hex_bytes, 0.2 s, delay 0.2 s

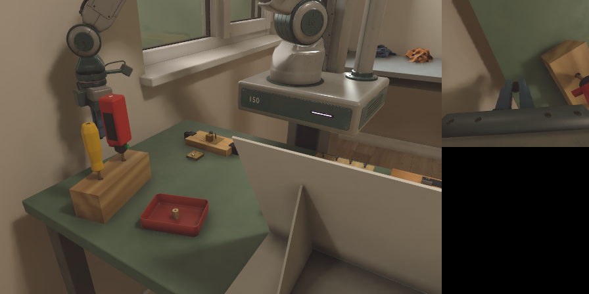R -308 321 742, 0 100 0, 67 0 -74, 11. Base. Camera 426, 0 45 90, 100 1 0

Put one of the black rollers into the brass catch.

9E48BF8277FA801963EF6800800800
